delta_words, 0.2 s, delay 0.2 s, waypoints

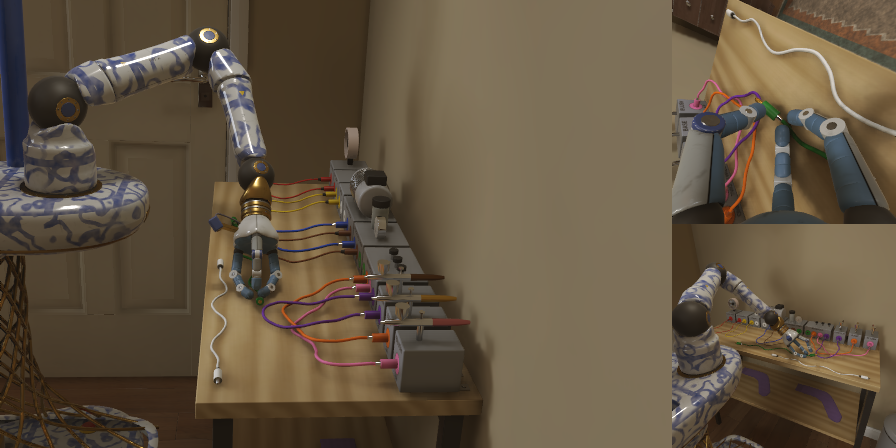R -109 642 1341, 9 64 -76, -8 77 64, 22, tips 0 -32 146, 11 6 147, -11 4 145. Base. Camera 660, 2 35 94, 100 -6 0

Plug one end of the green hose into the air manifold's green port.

R right 2 down 2 near 2 tipaway 0 open 9t500500499i503516500m499503501 B500500500
